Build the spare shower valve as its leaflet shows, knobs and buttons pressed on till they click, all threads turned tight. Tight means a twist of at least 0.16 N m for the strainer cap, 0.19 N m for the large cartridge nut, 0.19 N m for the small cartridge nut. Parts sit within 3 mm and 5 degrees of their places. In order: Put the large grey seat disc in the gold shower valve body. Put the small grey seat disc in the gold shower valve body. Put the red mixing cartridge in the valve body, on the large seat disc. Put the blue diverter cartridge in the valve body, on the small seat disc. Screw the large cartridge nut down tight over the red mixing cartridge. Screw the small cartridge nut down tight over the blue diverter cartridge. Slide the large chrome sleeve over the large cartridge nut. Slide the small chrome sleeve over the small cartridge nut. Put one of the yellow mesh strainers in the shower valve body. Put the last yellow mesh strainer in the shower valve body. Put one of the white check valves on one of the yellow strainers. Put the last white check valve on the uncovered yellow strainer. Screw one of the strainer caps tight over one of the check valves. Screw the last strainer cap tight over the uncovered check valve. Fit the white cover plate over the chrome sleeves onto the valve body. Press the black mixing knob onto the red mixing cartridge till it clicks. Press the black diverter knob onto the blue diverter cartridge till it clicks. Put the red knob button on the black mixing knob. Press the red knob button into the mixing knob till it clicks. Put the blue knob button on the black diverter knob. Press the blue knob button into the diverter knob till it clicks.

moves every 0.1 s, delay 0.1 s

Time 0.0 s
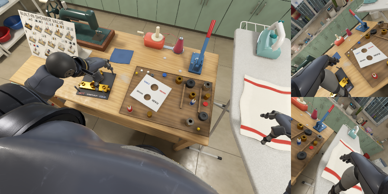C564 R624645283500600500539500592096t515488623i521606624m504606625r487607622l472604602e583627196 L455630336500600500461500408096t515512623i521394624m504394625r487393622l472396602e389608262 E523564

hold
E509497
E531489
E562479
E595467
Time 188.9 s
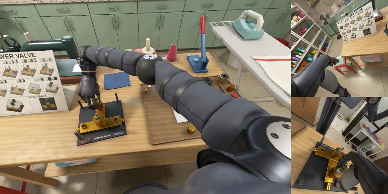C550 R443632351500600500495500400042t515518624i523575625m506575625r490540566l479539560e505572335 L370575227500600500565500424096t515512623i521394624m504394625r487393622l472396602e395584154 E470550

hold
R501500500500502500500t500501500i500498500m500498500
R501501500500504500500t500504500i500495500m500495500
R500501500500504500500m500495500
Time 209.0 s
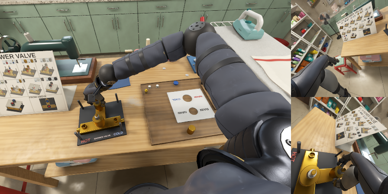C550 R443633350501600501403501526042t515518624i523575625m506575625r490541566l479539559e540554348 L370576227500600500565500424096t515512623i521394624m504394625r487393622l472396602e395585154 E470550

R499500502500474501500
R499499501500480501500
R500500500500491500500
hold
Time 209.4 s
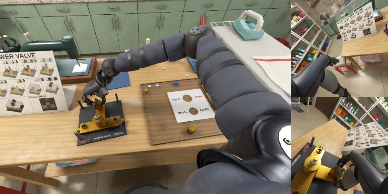C550 R443633350500600500400500496042t515518624i523575625m506575625r490541566l479539559e541557348 L370575227500600500565500424096t515512623i521394624m504394625r487393622l472396602e395584154 E470550

R500500500
Rt500501500m500499500
R501500501500501500500t500505500i500496500m500495500
R501501500500503500500
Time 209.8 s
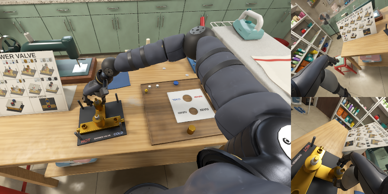C550 R443633350500600500400500494041t515519624i523575625m506574625r490541566l479539559e541557348 L370575227500600500565500424096t515512623i521394624m504394625r487393622l472396602e395584154 E470550

R500501500500504500500t500505500i500496500m500495500
R500500500500503500500t500499500i500496500m500495500
R500500499500503500500i500499500m500495500
R500500500500505500500t501508499i500498500m500497499r500500499
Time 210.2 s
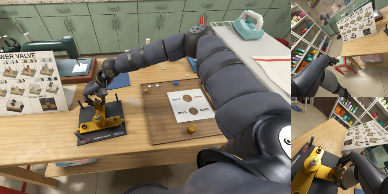C550 R443633351500600500400500499035t514520625i524570625m506569626r490541566l479539559e541556348 L370575227500600500565500424096t515512623i521394624m504394625r487393622l472396602e395584154 E470550

R501500500500512500500t502519496i499494499m500494497r500500497l500500498e500496500
R501500500500520500500t503525494i499491498m500491496
R500500500500526500500t502519495i499492498m500492497r500500497l501500497
R499500499500531500500t502519495m500491496r500500497
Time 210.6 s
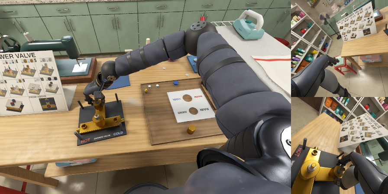C550 R443633350500600500402500521031t514523624i524570625m506569625r490541564l479539558e541554348 L370575227500600500565500424096t515512623i521394624m504394625r487393622l472396602e394584154 E470550

R499500500500534500500t503520494i499491497m500490496l501500498
R499500500500538500500t504523494i499490497m499489496r500500497l500500498
R499500500500544500500t504525493i499489497m499488496l500500498
R498500500500548500500r500500497l500500498e469508495
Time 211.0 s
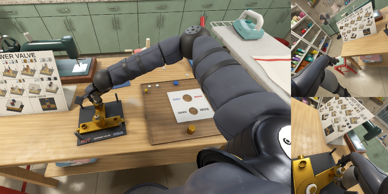C550 R443633350500600500427500568031t514523624i524569625m506569625r491541560l479539555e537557347 L370575227500600500565500424096t515512623i521394624m504394625r487393622l472396602e394584154 E470550

R499500501500549500500l500501498
R499499501501549500500r499501498l500501498
R499499501501550499500e458510486
R499500501500544499500t505526492r500501498l500501499
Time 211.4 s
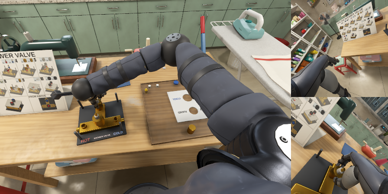C550 R443633351499600500481500598031t513523624i524568625m506568625r490541558l479540552e524561345 L370574227500600500565500424096t515512623i521394624m504394625r487393622l472396602e394584154 E470550

R499500501500534499500
R499499501500528500500
R500499501500526500500r499502499l500501499
R500500501500526500500
